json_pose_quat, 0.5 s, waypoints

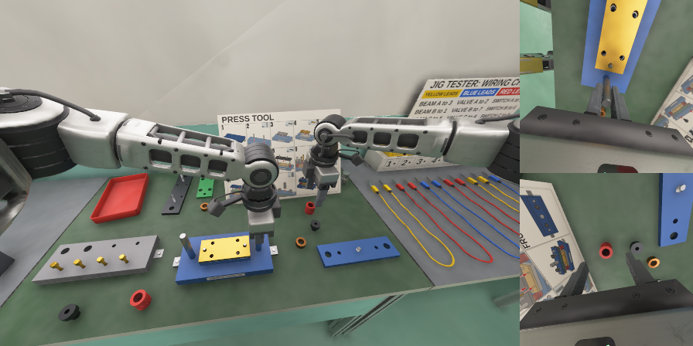R 493 -213 86, 0 0 -100, -100 -2 0, 68. L 368 -31 89, -1 0 -100, 100 2 -1, 15. Base. Camera 125 -9 476, 78 -8 -62, -10 -99 0
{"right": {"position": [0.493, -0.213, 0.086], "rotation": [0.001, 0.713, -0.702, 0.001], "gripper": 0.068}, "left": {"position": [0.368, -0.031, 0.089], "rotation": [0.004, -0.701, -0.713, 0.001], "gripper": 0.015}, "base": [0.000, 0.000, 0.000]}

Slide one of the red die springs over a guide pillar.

{"right": {"position": [0.494, -0.214, 0.035], "rotation": [0.002, 0.713, -0.701, 0.000], "gripper": 0.048}, "left": {"position": [0.368, -0.029, 0.124], "rotation": [-0.001, -0.699, -0.715, 0.001], "gripper": 0.048}, "base": [0.000, 0.000, 0.001]}
